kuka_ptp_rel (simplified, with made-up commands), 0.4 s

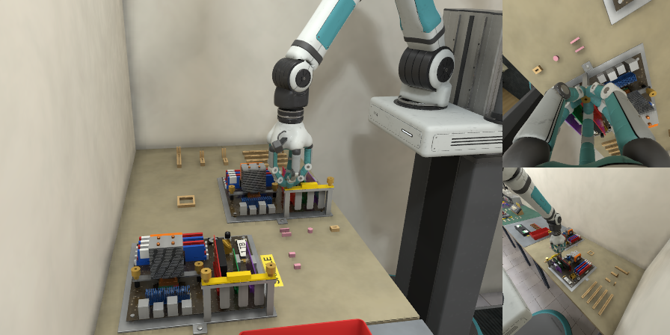R joints -23 24 116 0 39 107, 493 184 905, 0 0 -100, 10 -99 0, 10, tips 0 -12 146, 11 -5 145, 10 7 146, -5 13 147, -13 -5 146. Torso joints 673. Base. Camera 761 1121 1332, -17 -91 -38, -98 18 1

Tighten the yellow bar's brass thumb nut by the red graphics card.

PTP_REL {A1 -0.04, A2 -0.21, A3 0.24, A4 0.03, A5 -0.11, A6 45.81}
GRIP(0.0)
SET_thumb({thumb_x 1.0, thumb_y 0.3, thumb_z 0.6})
SET_index({index_x 2.2, index_y 1.7, index_z 0.8})
SET_middle({middle_x -2.6, middle_y 3.0, middle_z 0.4})
SET_ring({ring_x -3.5, ring_y -2.9, ring_z -1.1})
SET_little({little_x 2.3, little_y -2.3, little_z -2.2})
